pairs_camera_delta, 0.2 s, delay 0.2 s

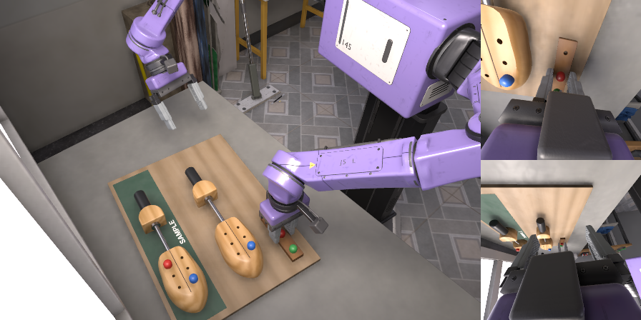R -137 -116 967, 41 84 37, 72 -54 44, 94. L 94 162 854, 3 66 75, 85 -41 32, 31. Base. Camera 792, -2 -65 -76

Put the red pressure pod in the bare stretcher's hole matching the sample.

R: position x=+0 y=+0 z=+0 | L: position x=+0 y=+0 z=+0 grip=-31 | base forward=+0 left=+0 turn_left=+0.0
